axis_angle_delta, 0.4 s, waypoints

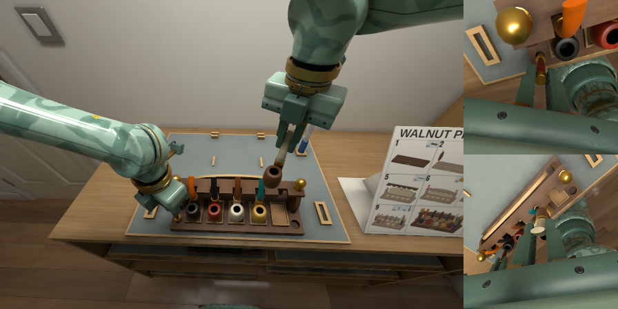R 422 -98 274, 1 0 -100, -51 -86 -1, 14. L 357 156 107, 0 -1 -100, -50 -86 1, 15. Base. Camera 173 3 507, 68 2 -73, 3 -100 0

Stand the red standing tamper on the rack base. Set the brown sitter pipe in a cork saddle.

right position: -0.9 -1.1 -0.3; rotation: -0.02 0.00 1.00 16.8; gripper: 0.0
left position: 0.0 0.0 0.1; rotation: 0.65 -0.24 0.72 0.6; gripper: 0.0
base: 0.0 0.1 0.0
